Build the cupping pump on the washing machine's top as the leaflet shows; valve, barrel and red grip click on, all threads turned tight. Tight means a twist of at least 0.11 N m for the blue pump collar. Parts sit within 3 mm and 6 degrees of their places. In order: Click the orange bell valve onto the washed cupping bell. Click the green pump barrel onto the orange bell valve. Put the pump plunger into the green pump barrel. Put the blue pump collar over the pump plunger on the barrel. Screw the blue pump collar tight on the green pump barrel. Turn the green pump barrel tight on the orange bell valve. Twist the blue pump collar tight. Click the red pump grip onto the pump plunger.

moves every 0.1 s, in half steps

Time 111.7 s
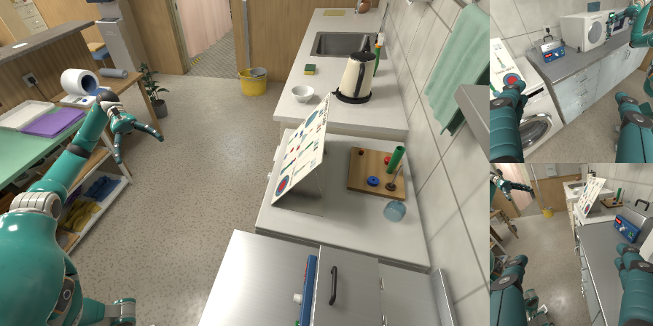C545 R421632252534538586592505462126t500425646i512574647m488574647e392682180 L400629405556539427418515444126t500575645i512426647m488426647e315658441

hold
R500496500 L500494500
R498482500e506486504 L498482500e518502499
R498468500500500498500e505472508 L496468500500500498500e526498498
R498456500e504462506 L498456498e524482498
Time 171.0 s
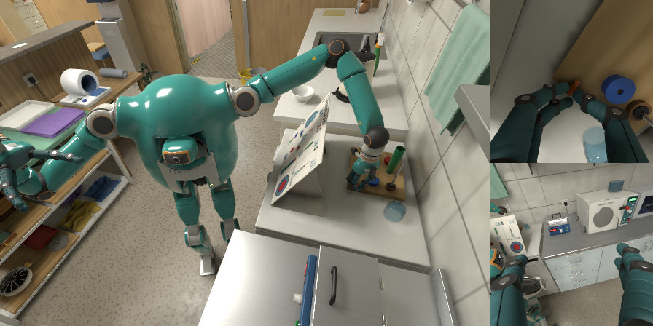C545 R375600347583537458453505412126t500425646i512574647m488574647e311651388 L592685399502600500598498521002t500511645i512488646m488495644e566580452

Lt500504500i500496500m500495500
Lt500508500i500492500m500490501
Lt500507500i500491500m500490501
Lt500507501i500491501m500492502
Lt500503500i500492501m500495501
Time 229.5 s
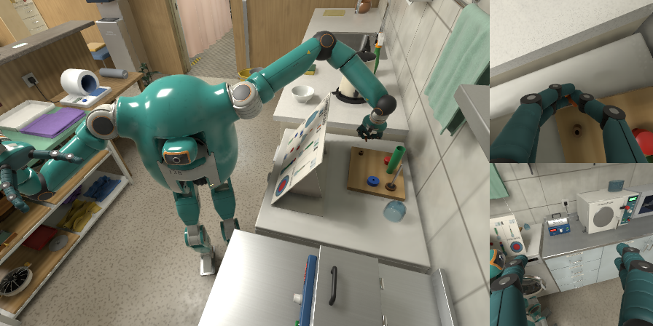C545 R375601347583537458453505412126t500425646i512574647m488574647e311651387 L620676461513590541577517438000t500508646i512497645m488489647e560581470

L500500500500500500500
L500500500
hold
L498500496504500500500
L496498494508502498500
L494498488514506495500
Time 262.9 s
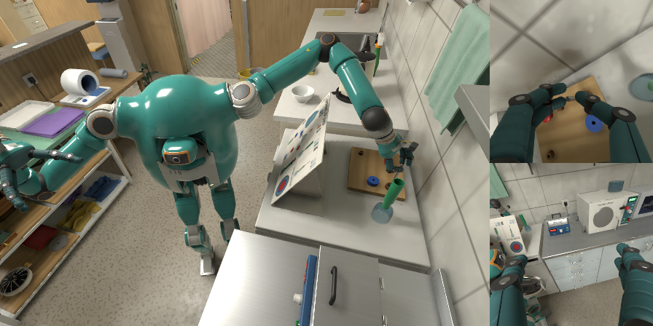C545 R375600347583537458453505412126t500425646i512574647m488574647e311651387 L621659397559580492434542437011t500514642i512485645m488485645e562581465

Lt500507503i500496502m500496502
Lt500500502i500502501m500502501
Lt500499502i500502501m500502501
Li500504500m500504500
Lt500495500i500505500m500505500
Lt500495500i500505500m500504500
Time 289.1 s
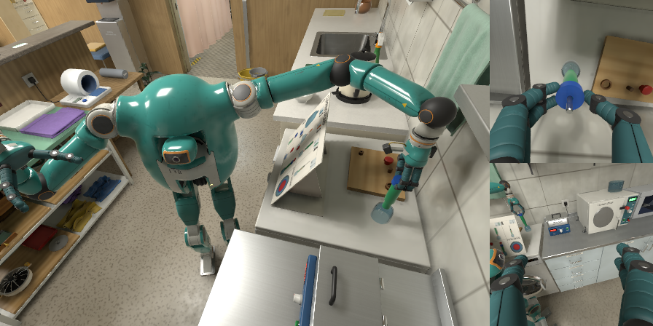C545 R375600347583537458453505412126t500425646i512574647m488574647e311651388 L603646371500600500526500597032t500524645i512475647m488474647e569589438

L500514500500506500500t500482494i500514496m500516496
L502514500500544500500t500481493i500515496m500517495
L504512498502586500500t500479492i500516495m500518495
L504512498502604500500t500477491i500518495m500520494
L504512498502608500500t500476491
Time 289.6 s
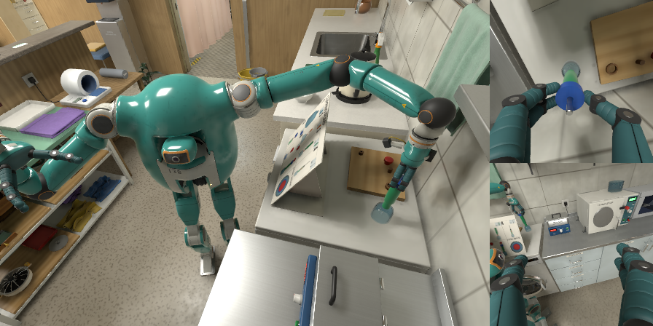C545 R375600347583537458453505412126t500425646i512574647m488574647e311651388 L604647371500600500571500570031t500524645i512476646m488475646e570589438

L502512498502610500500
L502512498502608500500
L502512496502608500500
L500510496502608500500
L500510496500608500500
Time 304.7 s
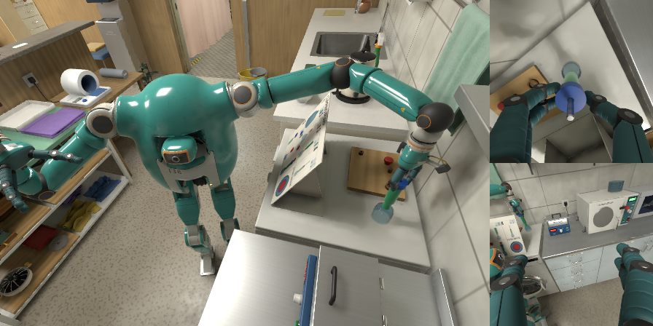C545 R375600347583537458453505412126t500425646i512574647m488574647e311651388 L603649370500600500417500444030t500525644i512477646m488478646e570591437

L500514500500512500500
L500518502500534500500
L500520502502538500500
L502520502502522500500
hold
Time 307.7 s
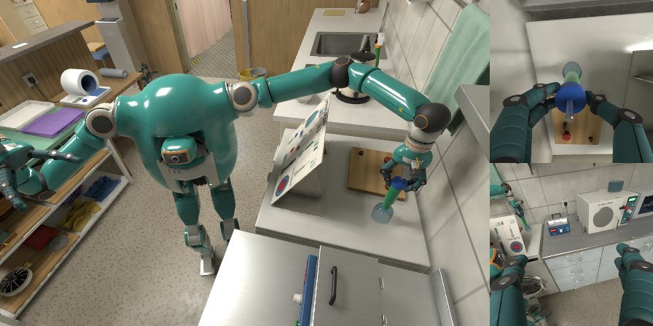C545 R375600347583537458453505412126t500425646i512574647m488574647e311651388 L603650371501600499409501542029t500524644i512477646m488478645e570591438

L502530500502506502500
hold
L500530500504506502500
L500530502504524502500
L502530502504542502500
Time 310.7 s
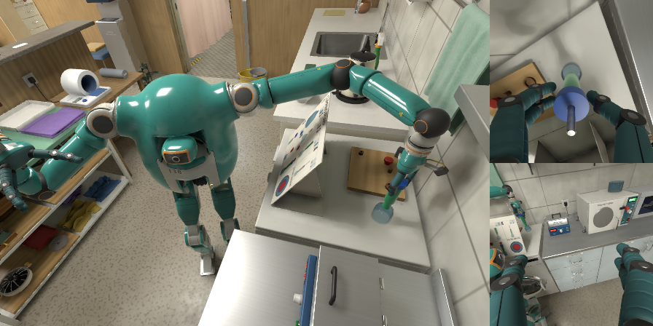C545 R375600347583537458453505412126t500425646i512574647m488574647e311651388 L604653371500600500429500429043t500531646i512470646m488470646e570592438

L500502498500444500500
Lt500501500
hold
hold
Lt500495500i500504500m500504500
L500500500
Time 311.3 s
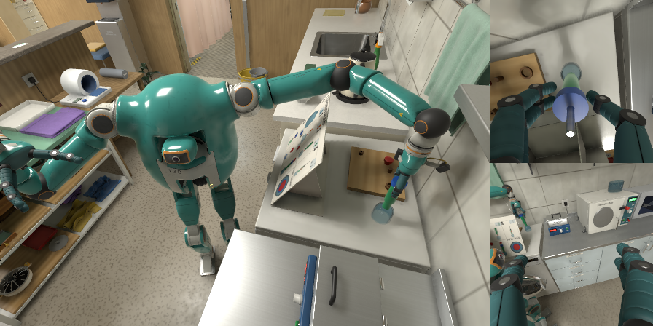C545 R375600347583537458453505412126t500425646i512574647m488574647e311651388 L603653370500600500441500419040t500529646i512472646m488472646e570593437

Lt500495500i500504500m500504500
Lt500495500i500504500m500504500
Lt500495500i500504500m500504500
Lt500495500i500504500m500504500
Lt500495500i500504500m500504500
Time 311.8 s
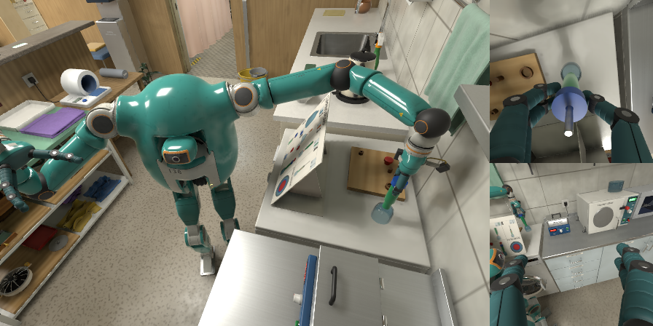C545 R375600347583537458453505412126t500425646i512574647m488574647e311651388 L603653370500600500441500419027t500522646i512477646m488477646e570593437

Lt500495500i500504500m500504500
L500504500t500500499i500504500m500499500
L500510500t500494498i500503499m500504499
L500514500t500481493i500512496m500513496
L500514502t500471486i500520492m500522492
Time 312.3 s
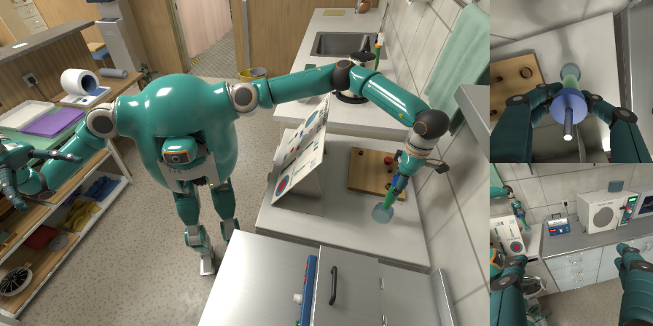C545 R375600347583537458453505412126t500425646i512574647m488574647e311651388 L603654370500600500441500419022t500519645i512480646m488479646e570593437

L500516502t500469483i500523490m500525490
L502518502t500470484i500524490
L502520502
hold
L500522502t500471485
hold
L502522502
hold
L502526502
L502528502
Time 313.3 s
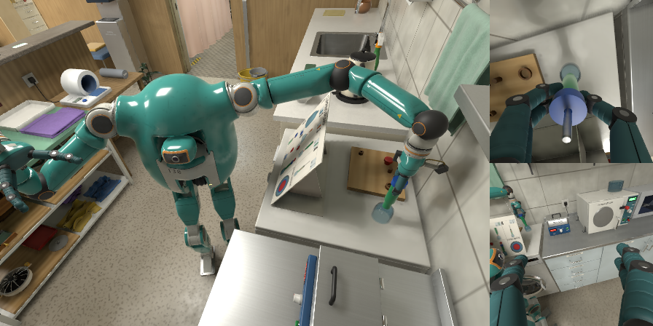C545 R375601347583537458453505412126t500425646i512574647m488574647e311651388 L603655370501600499441500419020t500518644i512480645m488479645e570593437

L500528502502520502500
L500526502502554502500
L500526502502562502500
L502524502502536502500
L502524500502512502500
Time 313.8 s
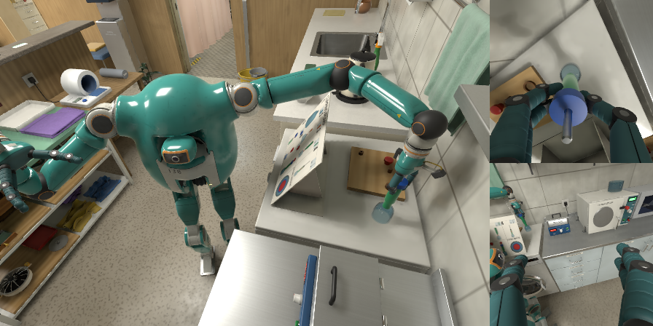C545 R375600347583537458453505412126t500425646i512574647m488574647e311651388 L603655370501600499418500442020t500518644i512480645m488480645e570593438

hold
hold
L500524500502512502500
L500524502502534502500
L500524502502542502500
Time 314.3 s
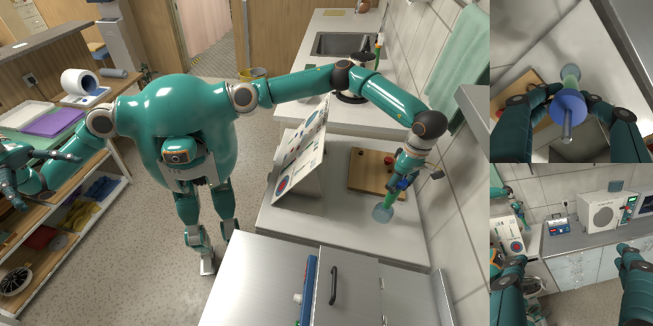C545 R375600347583537458453505412126t500425646i512574647m488574647e311651388 L603655371501600500412500452020t500518644i512480645m488480645e570593438

hold
L502524500502508502500
hold
hold
L500526500502514502500
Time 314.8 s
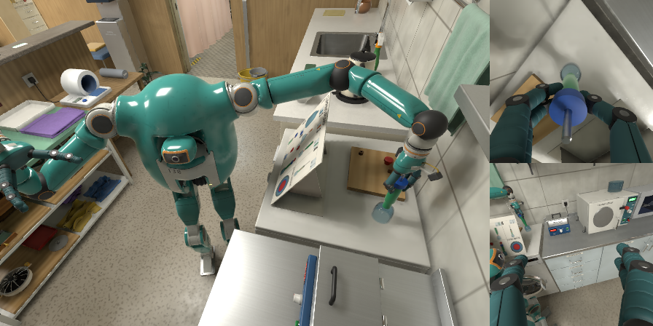C545 R375600347583537458453505412126t500425646i512574647m488574647e311651388 L603655371501600500408501461020t500518644i512480645m488480645e570593438

L500526500502536502500
L500526500502540502500
L500526500502524502500
hold
hold
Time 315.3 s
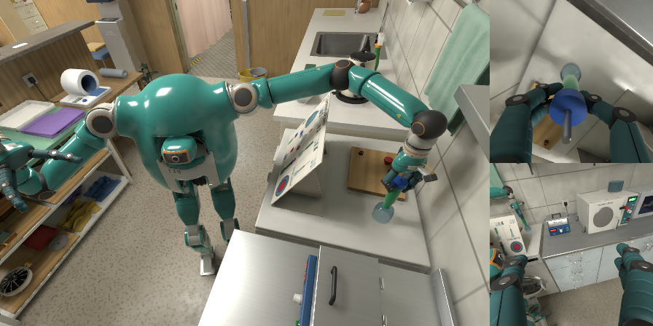C545 R375600347583537458453505412126t500425646i512574647m488574647e311651388 L603655371501600500402501481020t500518644i512480645m488480645e570593438

L500528500502506502500
L500528500502524502500
L500528500502542502500
L502528500502534502500
hold
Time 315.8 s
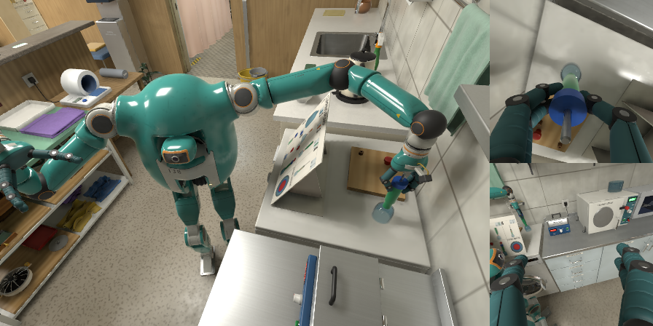C545 R375600347583537458453505412126t500425646i512574647m488574647e311651388 L603655371501600499400501501020t500518644i512480645m488480645e570593438

L500528500
hold
L500528500502506502500
L500530500502524502500
L500530500504542502500
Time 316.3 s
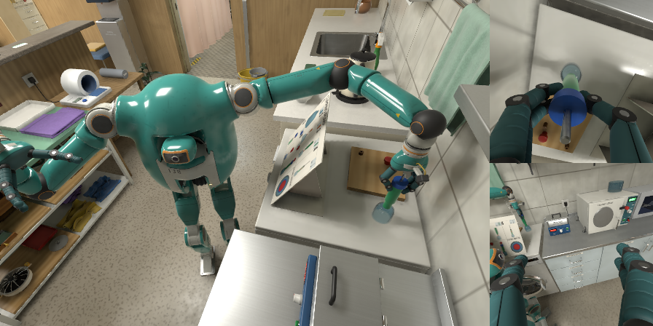C545 R375600347583537458453505412126t500425646i512574647m488574647e311651388 L603655371501600499401502513020t500518644i512480645m488480645e570593438

L500530500504534502500
hold
L500530500502506504500
hold
hold
L500530500504504502500
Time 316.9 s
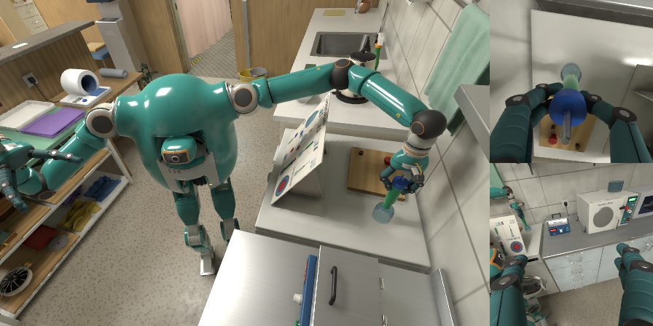C545 R375600347583537458453505412126t500425646i512574647m488574647e311651388 L603655371501600499403501523020t500518644i512480645m488480645e570593438

L500530500504524502500
L500532500502544502500
L500532500502534502500
hold
L500532502504506504500
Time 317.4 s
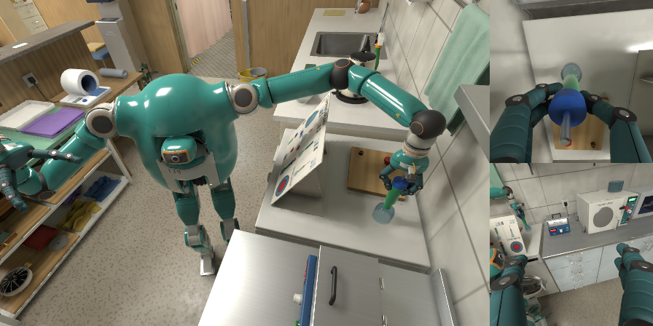C545 R375600347583537458453505412126t500425646i512574647m488574647e311651388 L603655371502600499409502542020t500518644i512480645m488480645e570593439

hold
hold
L500530500504504502500
L500532502504524502500
L500532502504544502500
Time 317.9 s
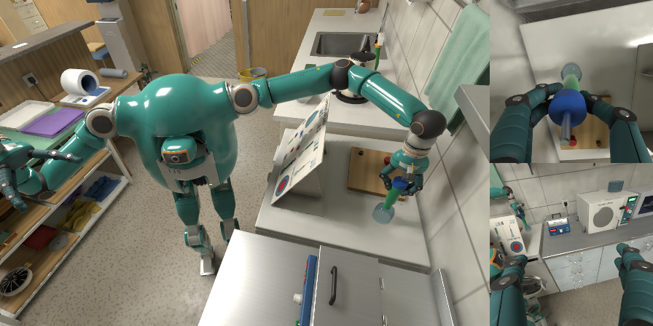C545 R375600347583537458453505412126t500425646i512574647m488574647e311651388 L603655371502600499415502552020t500518644i512480645m488480645e570593438

L500532502504534504500
L500532502504514504500
hold
hold
L502510500502502502500t500483493i500513496m500513496
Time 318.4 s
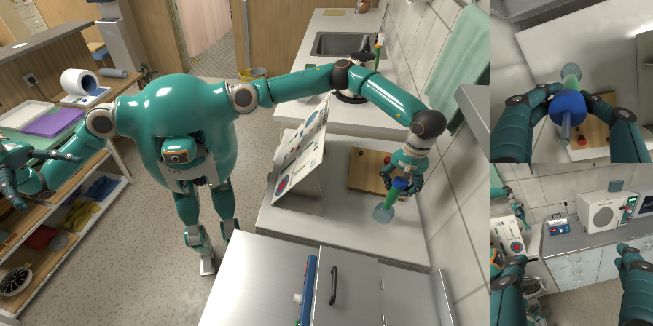C545 R375600347583537458453505412126t500425646i512574647m488574647e311651388 L603655371501600499420502560020t500518644i512480645m488480645e570593438

L500516500t500498500i500502500m500502500
L500516500502502502500t500501500i500499500m500499500
L498510502t500502500i500497500m500498500
L500506500t500503499i500497500m500497500
L500500500t500508500i500493500m500493500
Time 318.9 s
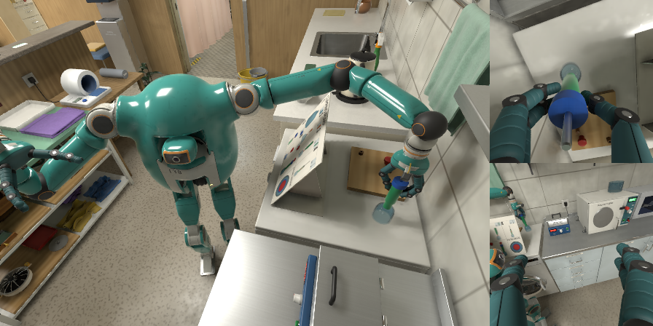C545 R375600347583537458453505412126t500425646i512574647m488574647e311651388 L604656371500600500421500561028t500522644i512477646m488477645e571593438

L500498500502502502500t500512501i500489501m500488501
L500496500502498502500i500492501m500492501
L500496498502488500500m500496501
L500492498502476500500
L500490498502464502500
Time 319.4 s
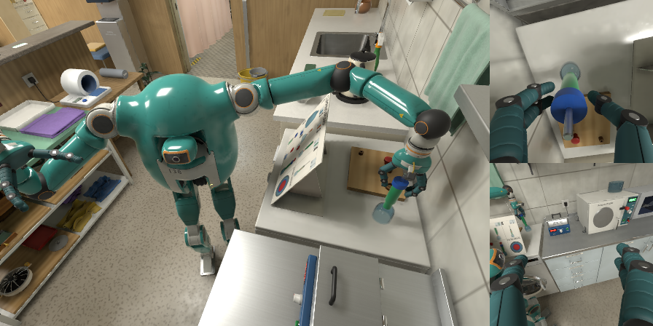C545 R375600347583537458453505412126t500425646i512574647m488574647e311650388 L604653371499600501414499551047t500533645i512468647m488468646e571594437

L500488498502454500500
L500488498500450500500
L500488500500450500500
L502488500502450500500
L500490500502450500500
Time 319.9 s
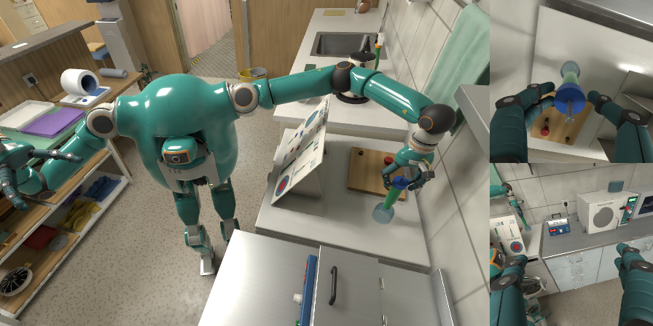C545 R375600347583537458453505412126t500425646i512574647m488574647e311651388 L604650370499600502400499505048t500533645i512468647m488468646e571594436

L500492498500450498500
L500492498500450498500
L500494500500454500500
L500498500500462500500
L500498500500472500500
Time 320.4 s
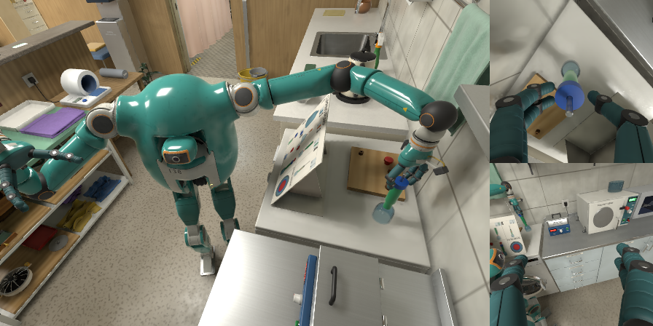C545 R375600347583537458453505412126t500425646i512574647m488574647e311651388 L604648370499600501407500464048t500533645i512468647m488468646e570593436

L500498498500484500500
L500500500500492500500
hold
L500502500
hold
Lt500496500i500504500m500504500
L500496500t500495500i500505500m500505500
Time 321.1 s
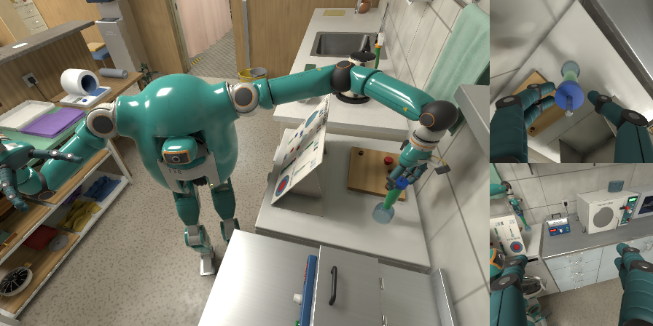C545 R375600347583537458453505412126t500425646i512574647m488574647e311651388 L604648370499600501409500459046t500532646i512469647m488469646e570593436

L502492498t500495500i500505500
Lt500495500i500505500m500505500
L500500500t500495500i500505500m500504500
Lt500495500i500505500m500504500
Lt500499500i500501500m500501500
Lt500487496i500509498m500509498
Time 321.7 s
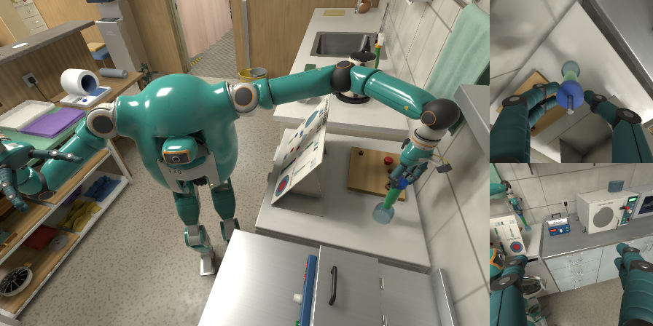C545 R375600347583537458453505412126t500425646i512574647m488574647e311651388 L604646370499600501409500459034t500526646i512475647m488474647e570593436

Lt500475490i500518494m500519494
Lt500468484i500525490m500526490
Li500525490
Lt500469485i500526490m500527490
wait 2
L500506500
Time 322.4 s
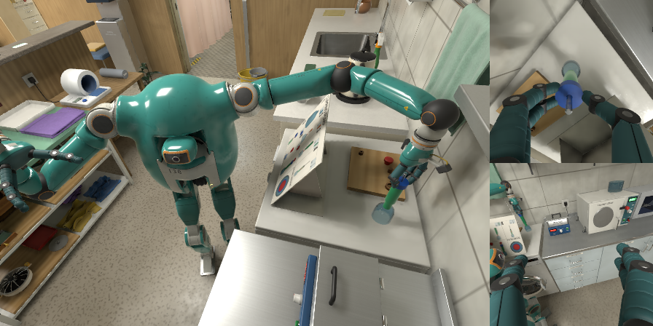C545 R375600347583537458453505412126t500425646i512574647m488574647e311651388 L604647370499600501409500459030t500523645i512476646m488475646e570593436

L500518500
L500526500502512500500
L500528502502536502500
L500526502502550502500m500525491
L502526500502556502500
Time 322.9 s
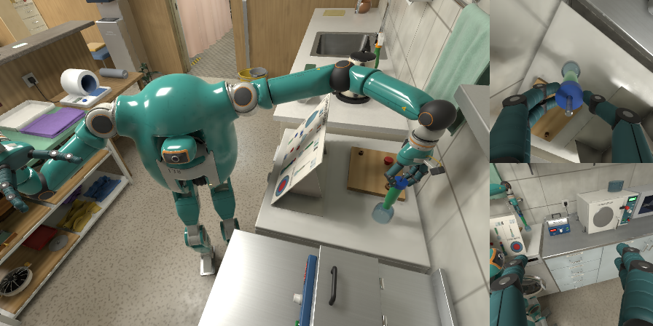C545 R375601347583537458453505412126t500425646i512574647m488574647e311651388 L603647370500600501401500484029t500523645i512476646m488475646e570593436

L502524500502544502500
L502524500502522502500
hold
hold
hold
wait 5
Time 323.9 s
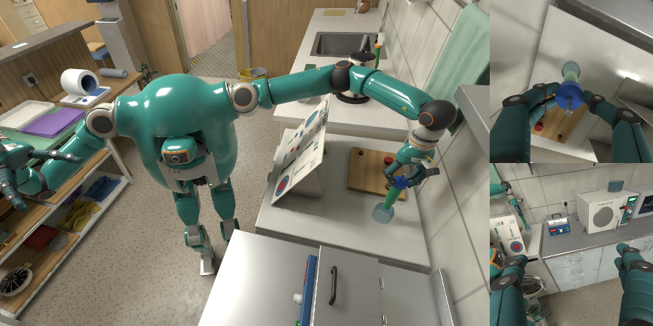C545 R375600347583537458453505412126t500425646i512574647m488574647e311651388 L604647370500600501400500498029t500523644i512476646m488475646e570593436

L502510500t500483494i500513496m500513496
L502514500t500499500i500501500m500501500
L500514500t500501500i500499500m500499500
L500508500500502502500t500502500i500498500m500498500
L500502500t500503500i500497500m500497500
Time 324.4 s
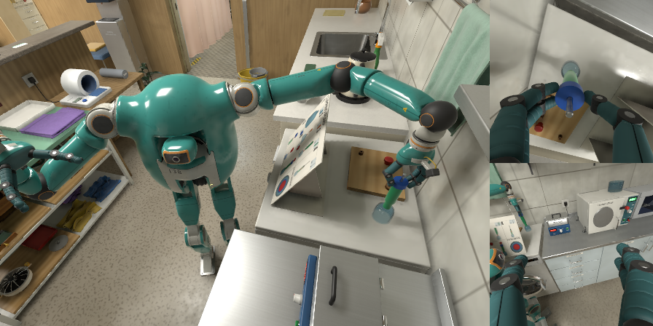C545 R375600347583537458453505412126t500425646i512574647m488574647e311651388 L604648370499600501400499499035t500526645i512474646m488473646e570594436

L500494500t500508500i500493500m500493500
L500484500t500509500i500493500m500492500
L500478500t500506500m500496500
L500474500m500499501
L500470500
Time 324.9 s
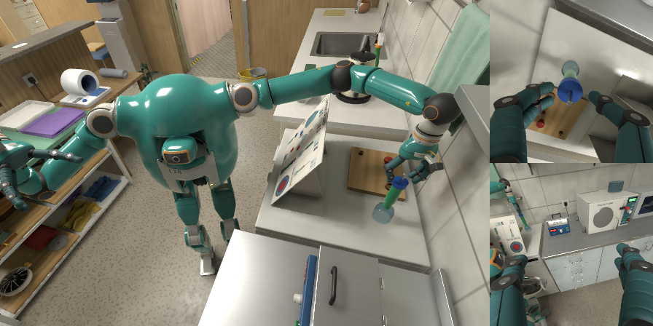C545 R375600347583537458453505412126t500425646i512574647m488574647e311651388 L604642370499600501400499499050t500534645i512467646m488466646e570593436

L500472498
L500476502500498500500
L495490522494484498500t500500501
L490506546488468496500
L498530566482446493500
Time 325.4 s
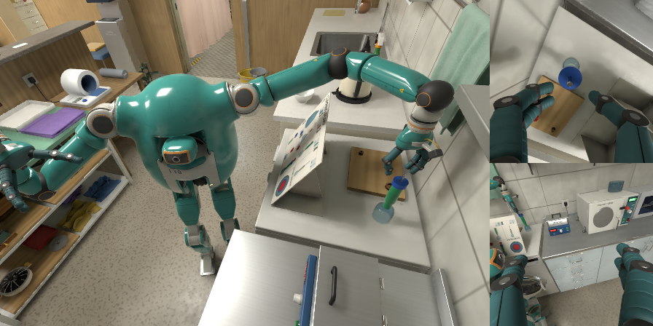C545 R375600347583537458453505412126t500425646i512574647m488574647e311651388 L603640377502600495402501482050t500534646i512467646m488467647e568586444

L513552574476426491500
L524560567476416487500
L530556555481414483500e469456533
L525546539489422484500
L519532525494434488500
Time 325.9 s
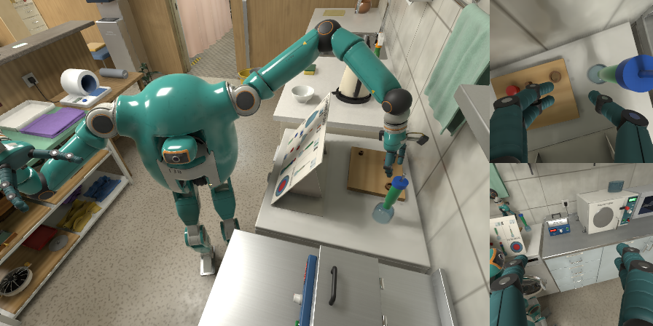C545 R375600347583537458453505412126t500425646i512574647m488574647e311651388 L609654392524596488442505419050t500534646i512467646m488467647e559569458

L513526522496440488500
L511520518497444486500
L511516520501444486500
L509516522503444486500
L509518524503444486500
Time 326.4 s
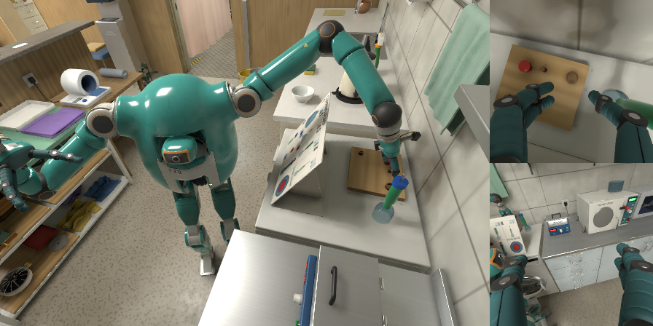C545 R375600347583537458453505412126t500425646i512574647m488574647e311651388 L612659398538592506493509401050t500534646i512467646m488467647e559568453

L511518528505444484500
L513518536509446480500
L514522544513448478500
L520530553517450475500
L530538563523452475500
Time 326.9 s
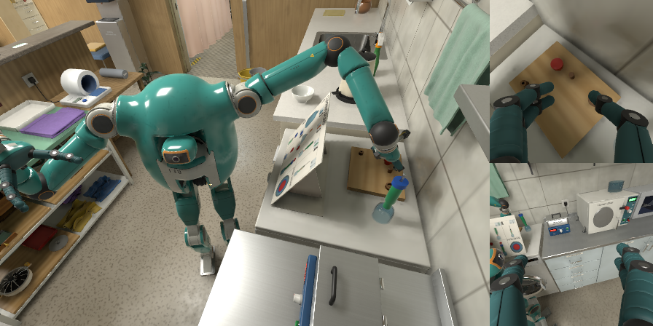C545 R375600347583537458453505412126t500425646i512574647m488574647e311651388 L617665411546580538543517412050t500534646i512467646m488467647e565577448

L544546566525456477500
L552550562525462481500
L548542546520472487500
L537530529512482492500
L524518513506490496500
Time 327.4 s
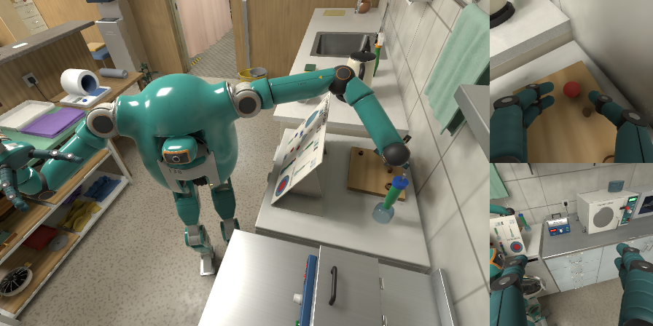C545 R375600347583537458453505412126t500425646i512574647m488574647e311651388 L629675425541566563569524431050t500534646i512467646m488467647e572600445

L512512506504496498500
L506504502
L502500502500500500500
L500500500
hold
L500502500t500498500i500502501m500502500
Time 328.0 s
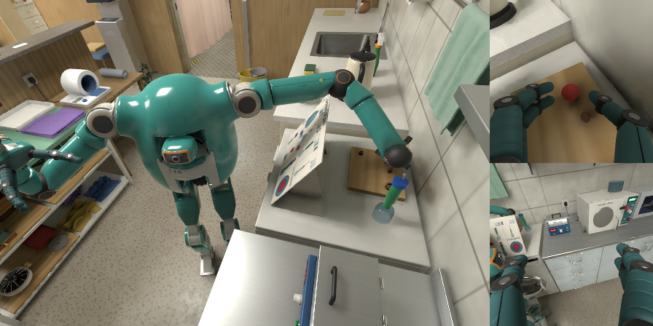C545 R375600347583537458453505412126t500425646i512574647m488574647e311651388 L630676425540565564570524432050t500534646i512467646m488467647e572603444

L502508506t500495499i500503500m500504499
L506516512t500498500m500502500
L511524516i500501500
L511528518t500501500
L509524514
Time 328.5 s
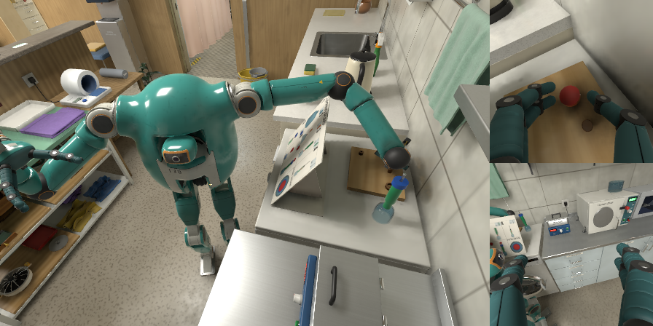C545 R375600347583537458453505412126t500425646i512574647m488574647e311651388 L632681428540565564570524432045t500532646i512469646m488469647e572606444

L506516508500498498500
hold
L500502502500500500500
hold
hold
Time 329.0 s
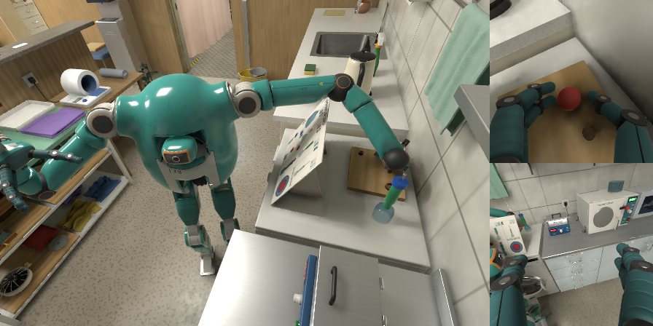C545 R375600347583537458453505412126t500425646i512574647m488574647e311651388 L633683430540565565570524433046t500532645i512469646m488469647e573607444

Lt500496500i500504500m500504500
Lt500495500i500505500m500505500
Lt500495500i500505500m500505500
Lt500495500i500505500m500505500
Lt500495500i500505500m500505500
Lt500495500i500505500m500505500
